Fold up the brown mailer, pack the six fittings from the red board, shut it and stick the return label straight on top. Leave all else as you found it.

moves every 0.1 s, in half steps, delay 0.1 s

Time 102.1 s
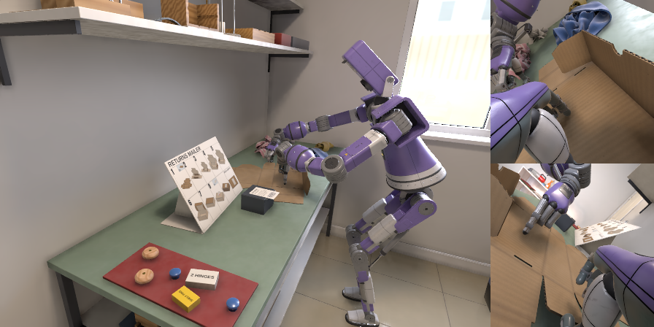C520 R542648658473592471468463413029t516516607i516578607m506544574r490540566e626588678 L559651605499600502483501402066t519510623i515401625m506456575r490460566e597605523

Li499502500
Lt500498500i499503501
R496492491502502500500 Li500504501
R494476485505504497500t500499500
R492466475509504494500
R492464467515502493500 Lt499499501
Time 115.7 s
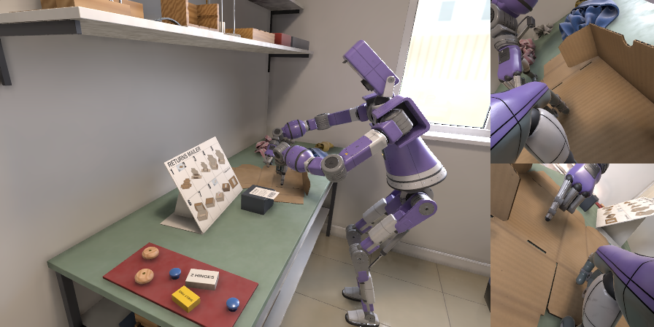C520 R542654657480598491467484407031t516514607i516578607m506544574r490540566e623586677 L555651604499600502487502401073t514515622i515397624m506456575r490460566e596605524

R497498497483498506500
R497496497482500504500t501502499 Lt499479505i502512503
R497494497482500504500 Lt499478505
R497492497485500506500t501503499
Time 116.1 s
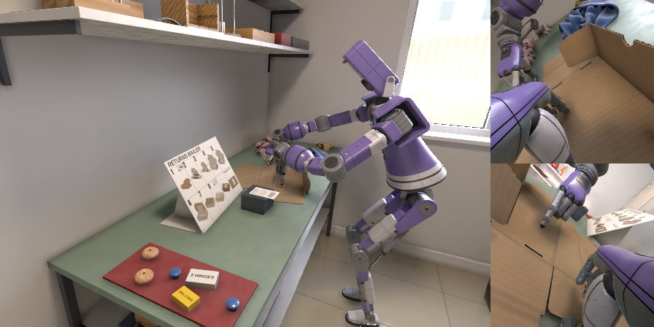C520 R542652657476595479468472409031t516515607i516578607m506544574r490540566e624588676 L555651604499600502487502401073t515514622i515397624m506456575r490460566e596605524

R497488495487500505500 Lt499478505
R496482493489500505500
R494478491488500503500 Lt499477505
R494484491
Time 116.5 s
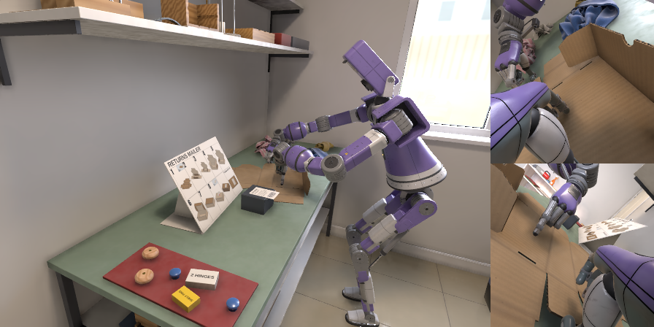C520 R542648657473592472468464412030t516516607i516578607m506544574r490540566e625588677 L555651604499600502487502401072t515514622i515396624m506456575r490460566e596605524

hold
Lt499477505
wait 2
Lt499477505
R496502493 Lt499476505
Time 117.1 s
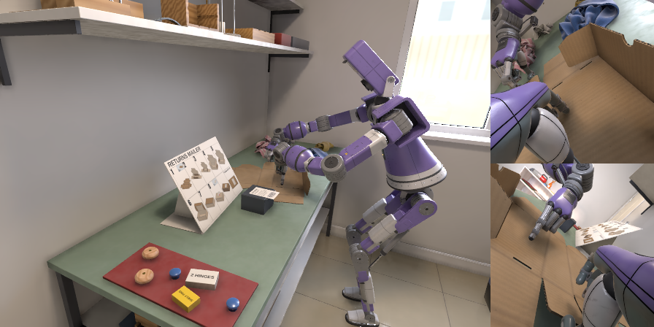C520 R542647656473592471468463413030t516516607i516578607m506544574r490540566e625588677 L555651604499600501487501401072t515513623i515396624m506456575r490460566e596605524

R493490487502502498500
R491476479505504493500t502501500 Lt499476504
R489468468510504491500
R489470460517502492500
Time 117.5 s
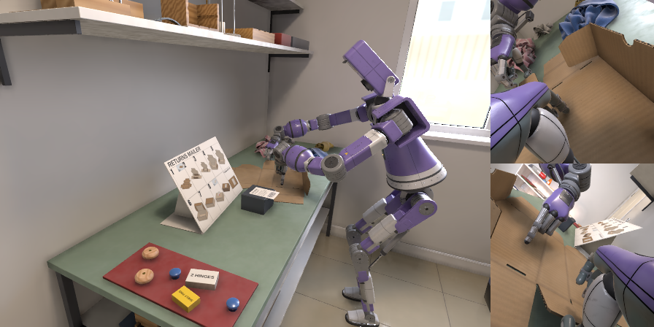C520 R541642654476594476465469412030t516515607i516578607m506544574r490540566e627585681 L555651604499600501487501401072t515513623i515396624m506456575r490460566e596605524

R489476451521500491500
R487484445521500491500 Li501513503
R487494442516502490500
R487502442512506489500 Lt499476505
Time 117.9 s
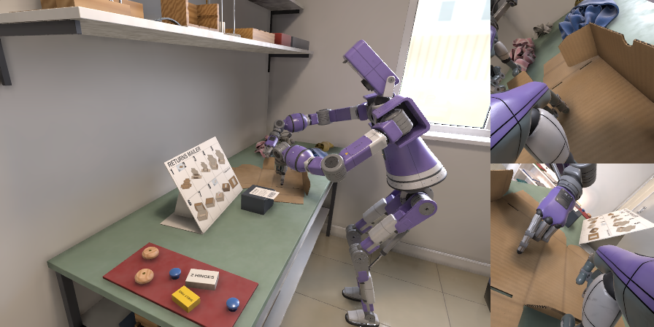C520 R539638644482598491463484408029t517516607i516578607m506544574r490540566e624578681 L555651604499600501487501401072t515513623i515396624m506456575r490460566e596605524

R484502446
R486508446t499500500e479494478
R488520445
R488530447500500500500
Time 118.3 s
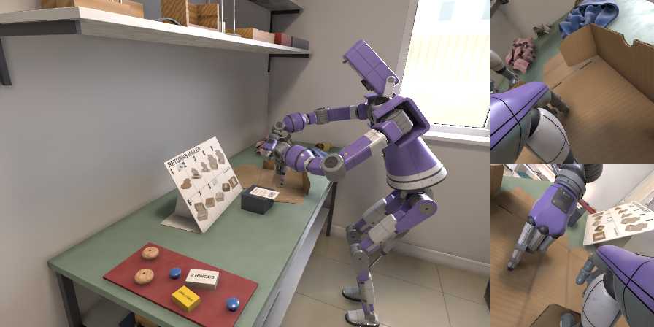C520 R537638633484598494460488409029t517516607i516578607m506544574r490540566e621577678 L555651604499600501487501401071t515512623i515396624m506456575r490460566e596604524

R490544455
R490548467
R491548479t499499500 Lt499477504
R493542489
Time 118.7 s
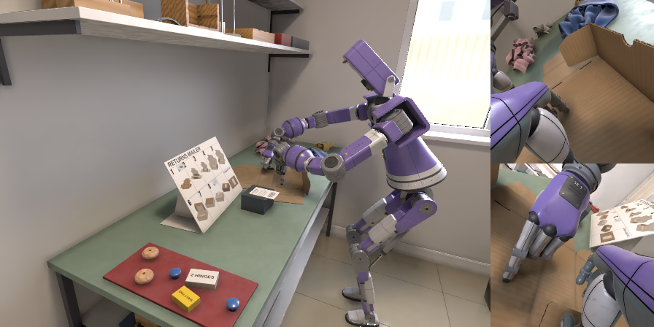C520 R536648624484599494460488409029t516516607i516578607m506544574r490540566e617582670 L555651604499600501487501401071t515512623i515396624m506456575r490460566e596604524

R495528497 Lt499478504
Rt500499500
R497506503
R497500503
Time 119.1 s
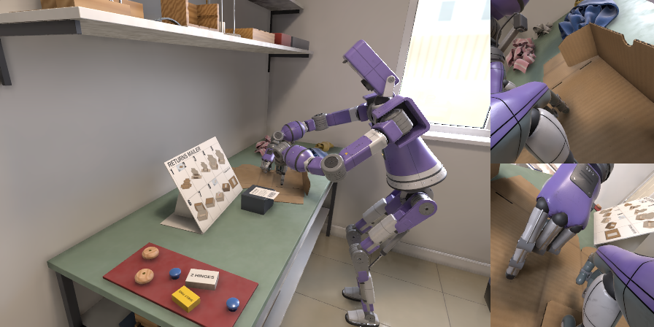C520 R536651623484598494460488409030t515515607i516578607m506544574r490540566e617584669 L555651604499600501487501401072t515513623i515396624m506456575r490460566e596604524

R498466509
R500428516e506452536
R508420543e516448550 Lt499479504
R516438568e529462553 Lt499480504
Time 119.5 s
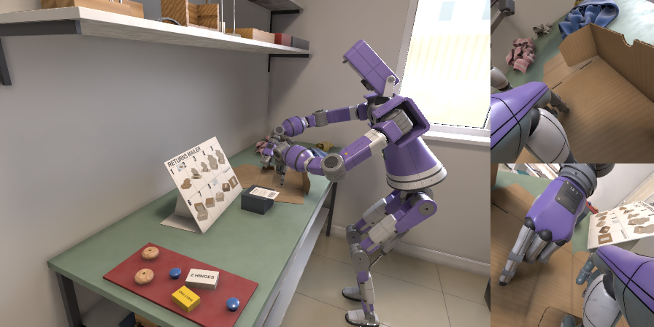C520 R537638628483598494460488409031t515515607i516578607m506544574r490540566e619576676 L555651604499600501487501401072t515513623i515396624m506456575r490460566e596604524

R522458585499498496500e534478548
R527466590499494496500e537484543 Lt499481504
R542490587499488494500e538494539 Lt499482504
R555512580498480490500e533504529
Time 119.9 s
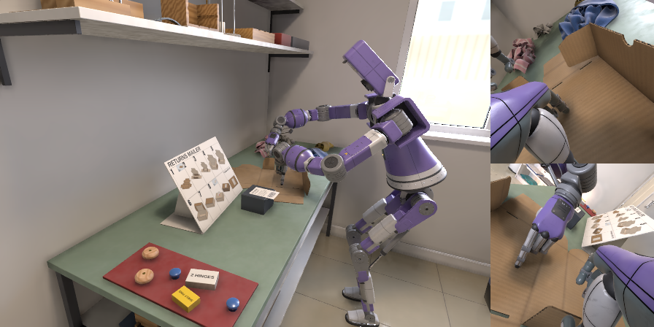C520 R544631646486599493464488407031t516515607i516578607m506544574r490540566e626573686 L555651604499600501487501401072t515513623i515396624m506456575r490460566e596604524

R565528575497476488500e530512524 Lt499483504
R566532571497474486500e524512517 Li501512503
R566534571497472486500e519510510 Lt499483504
R567534569497472486500
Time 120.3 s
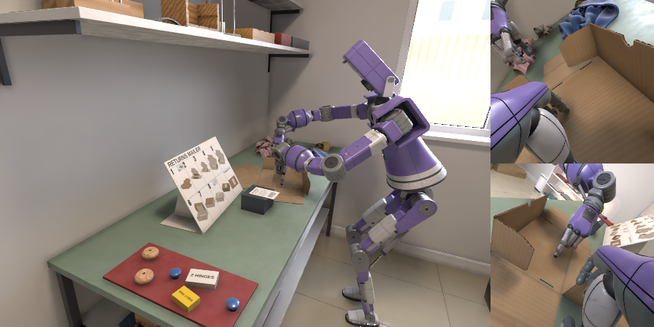C520 R559637661495599489481489402031t516515607i516578607m506544574r490540566e632575690 L555651604499600502487502401072t515514622i515397624m506456575r490460566e596605524

R565534567497474488500 Lt499483504
R564534565497476488500
R541524544500482490500 Lt499484504
R512510516
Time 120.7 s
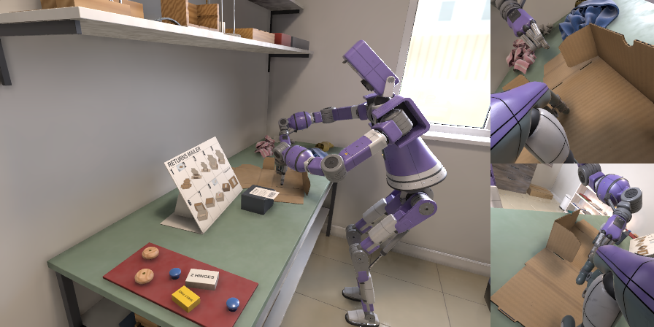C520 R572642674504599487497487401031t516515607i516578607m506544574r490540566e635578691 L555651604499600502487502401072t515514622i515397624m506456575r490460566e596605524

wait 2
R496504501
hold
R496504501
R496506501
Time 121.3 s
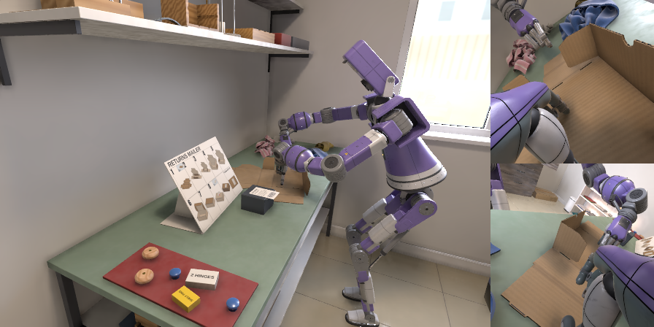C520 R573642674505599488497488401031t516515607i516578607m506544574r490540566e634578690 L555651604499600502487502401072t515514622i515397624m506456575r490460566e596605524

Lt500484504
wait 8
Lt500485504
hold
hold
hold
Lt500484504
hold
hold
hold
hold
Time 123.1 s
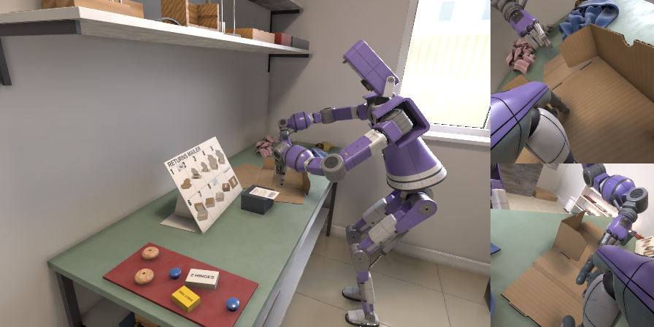C520 R572643674505599488497488401031t516515607i516578607m506544574r490540566e634578690 L555651604499600502487502401072t515514622i515397624m506456575r490460566e596605524

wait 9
R497508503 Lt500485504
R502532508
R507558511
R504562507
R498548500 Li502511503
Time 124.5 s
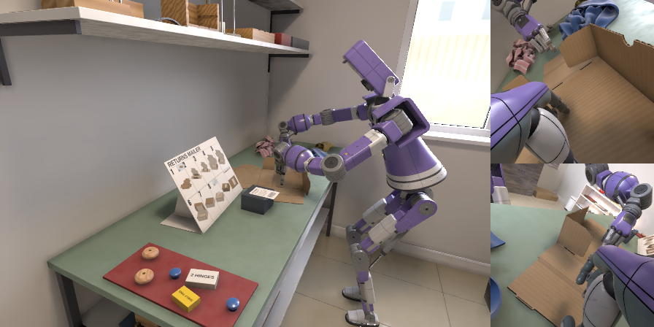C520 R574649675505599488497488401031t516515607i516578607m506544574r490540566e633581689 L555651604499600502487502401072t515514622i515397624m506456575r490460566e596605524

R495526495 Lt500484504
R495510489
R497510486
R495508489
